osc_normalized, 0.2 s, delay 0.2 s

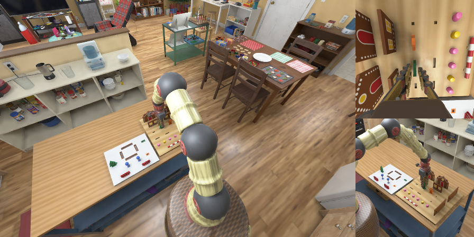R 659 -137 927, 0 0 -100, -100 6 0, 20. Base. Camera 43 145 1846, 50 -36 -78, -58 -81 0

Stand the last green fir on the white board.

[-0.003, -0.002, -0.006, 0.000, 0.000, 0.000, 1.00, 0.000, 0.000, 0.000]
